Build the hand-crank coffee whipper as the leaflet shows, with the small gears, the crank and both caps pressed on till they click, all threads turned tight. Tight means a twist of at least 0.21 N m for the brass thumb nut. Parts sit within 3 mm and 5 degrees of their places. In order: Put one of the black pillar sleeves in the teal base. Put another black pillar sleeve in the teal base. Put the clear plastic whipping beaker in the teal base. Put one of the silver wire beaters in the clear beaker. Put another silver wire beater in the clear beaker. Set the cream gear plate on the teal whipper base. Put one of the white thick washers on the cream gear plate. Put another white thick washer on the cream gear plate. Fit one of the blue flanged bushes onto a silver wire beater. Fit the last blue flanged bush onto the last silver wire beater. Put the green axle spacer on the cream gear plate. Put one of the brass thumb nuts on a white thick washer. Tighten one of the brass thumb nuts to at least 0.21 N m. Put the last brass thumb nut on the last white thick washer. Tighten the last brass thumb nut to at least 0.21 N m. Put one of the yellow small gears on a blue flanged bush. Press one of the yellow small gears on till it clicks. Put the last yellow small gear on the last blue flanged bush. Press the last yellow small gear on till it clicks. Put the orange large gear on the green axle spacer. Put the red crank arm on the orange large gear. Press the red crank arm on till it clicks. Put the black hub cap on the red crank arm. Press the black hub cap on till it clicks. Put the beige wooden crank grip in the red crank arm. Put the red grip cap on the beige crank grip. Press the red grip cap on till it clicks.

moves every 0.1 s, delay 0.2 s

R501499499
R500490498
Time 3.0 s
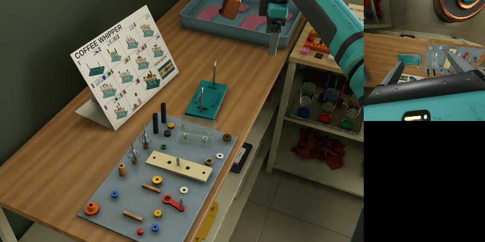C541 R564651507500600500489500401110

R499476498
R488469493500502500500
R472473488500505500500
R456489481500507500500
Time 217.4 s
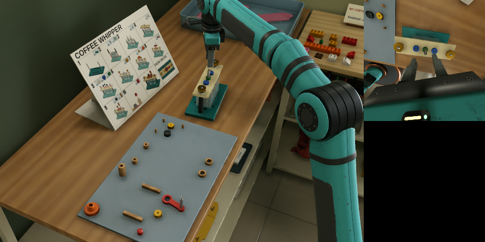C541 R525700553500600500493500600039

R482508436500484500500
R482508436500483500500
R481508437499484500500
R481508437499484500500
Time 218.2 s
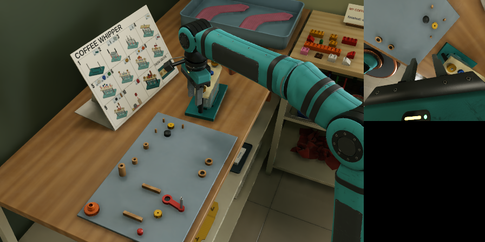C541 R511707509501600500455500589039

R482508436500484501500
R482508437500483500500
R482508437499483500500
R481509437499484500500
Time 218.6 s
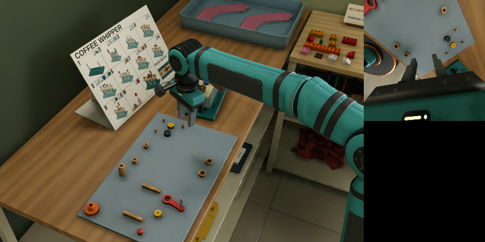C541 R503710487500600501438499578039

R481509437499484500500
R481508437500484501500
R481508437500484501500
R481508437499484501500
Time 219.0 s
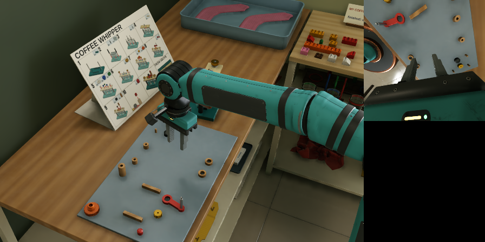C541 R496714465500600500424500564039

R481508438499483500500
R482510441499483500500
R485513450500485500500
R488517460499488501500
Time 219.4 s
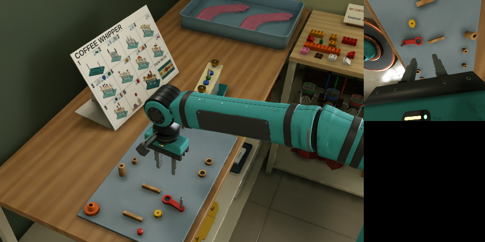C541 R489717443500600500412500548039

R492525471
R494531480499497501500
R497531488
R499525494500500500500
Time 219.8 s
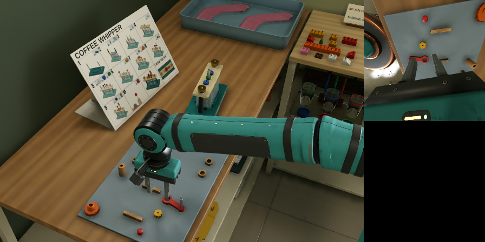C541 R484723428500600500406500533039

R500515498
hold
hold
hold
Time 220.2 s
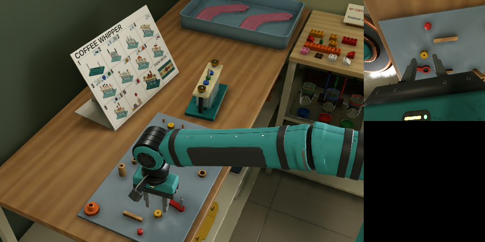C541 R483733425500600500406500533039

R501509499500500500495
R501518499
R501523499
R501519500
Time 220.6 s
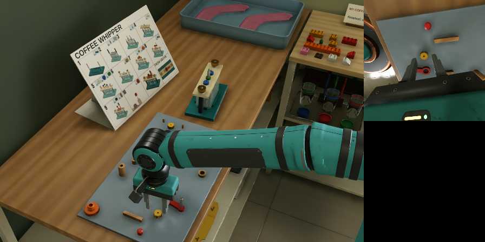C541 R483735425500600500406500533034

R501511500
hold
hold
R501499499
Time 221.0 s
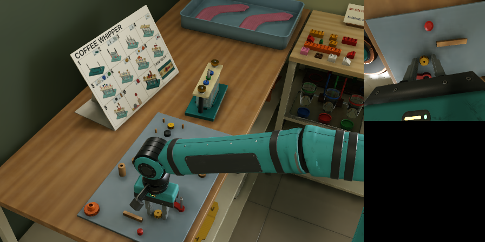C541 R483742425500600500406500533034

hold
R501499499500500500466
hold
hold
hold
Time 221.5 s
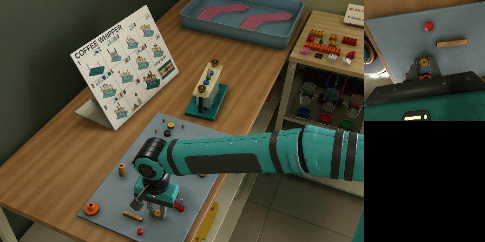C541 R483742425500600500406500533020

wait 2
R501484501
R502469504
R506456515
R510454528
R514462543
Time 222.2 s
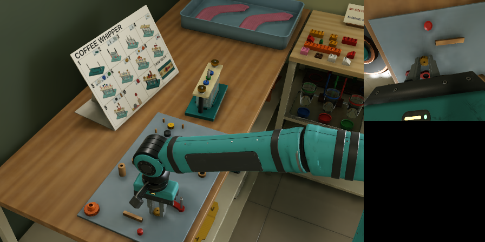C541 R483738425500600500406500533020

R517472554
R520480560
R520483562
R520484562
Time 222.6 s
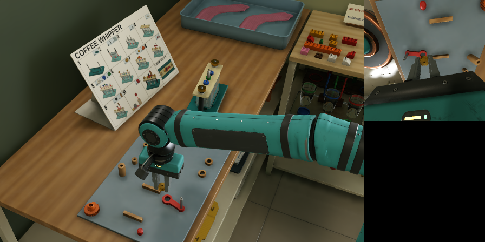C541 R488724438500600499406500533020

R520484561
R520483561
R521483561
R520484562
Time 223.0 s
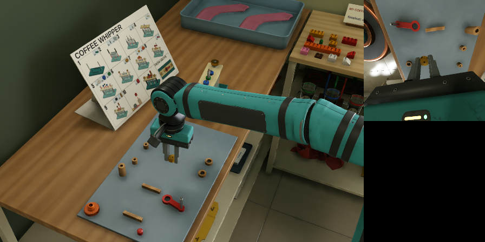C541 R494719460500600499406500533020

R520483562
R520484561
R520483561
R520484561
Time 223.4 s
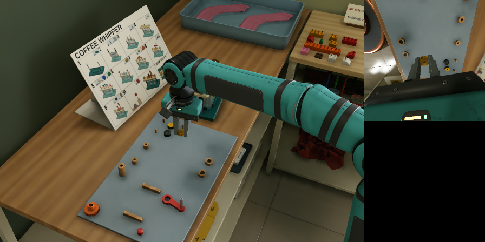C541 R502713482500600499406500533020

R520483561
R520484561
R520483560
R520483561
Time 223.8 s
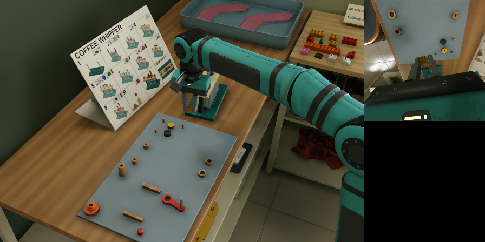C541 R508708503500600499406500533020

R520483561
R520483560
R519485557
R517492549
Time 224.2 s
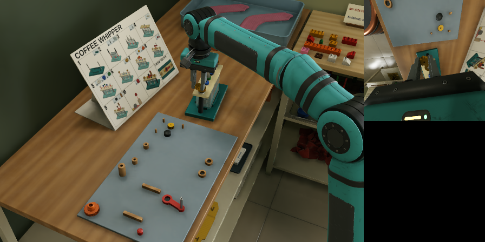C541 R515702525500600499406500533020

R514502539
R510513527
R506521517
R503524509
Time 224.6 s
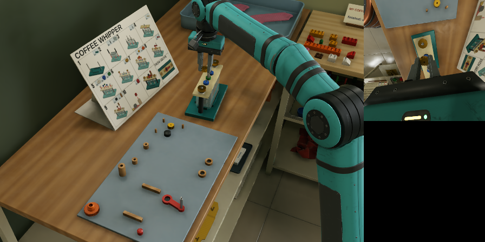C541 R522699544500600499406500533020

R502521503
R502513500
hold
R501500499
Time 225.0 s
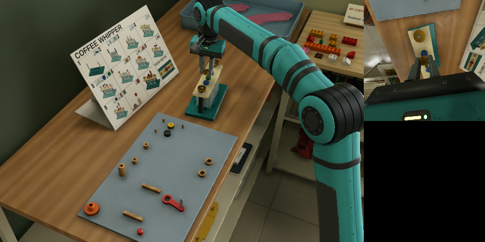C541 R523707548500600499406500533020

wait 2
R501502499
R501506499
R501510499
R501512499
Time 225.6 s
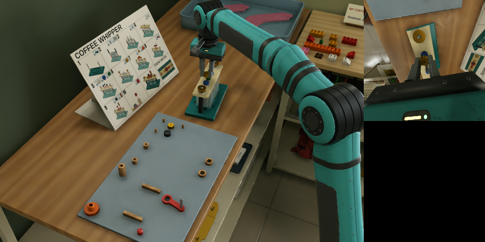C541 R523709548500600500406500533020

R501511499
R501510499
hold
R500502499
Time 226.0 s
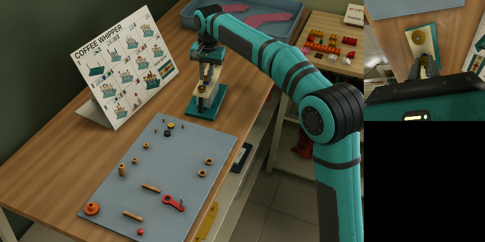C541 R523713548500600500406500533020

hold
hold
R501499499500500500510
R501499499500500500508
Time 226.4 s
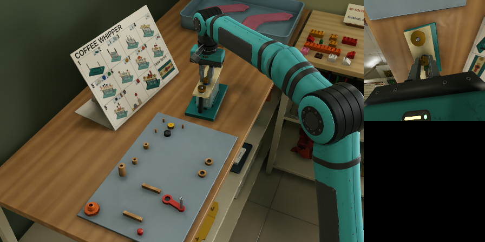C541 R523715548500600500406500533020

hold
hold
R501496499
R501492499
R501488499
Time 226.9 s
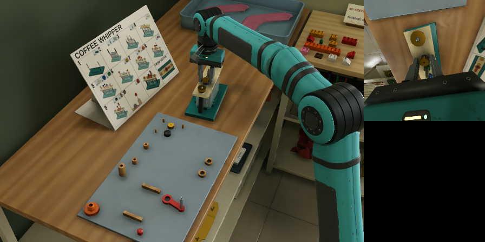C541 R523715548500600500406500533028

R502488500
R502490500
hold
hold
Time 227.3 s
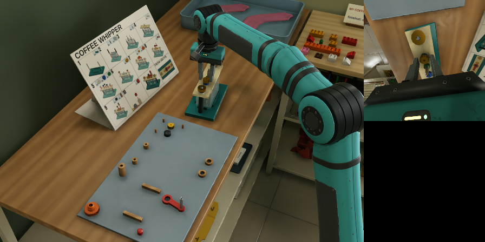C541 R523713549500600500406500533028

hold
hold
R500498499500500500480
hold
hold
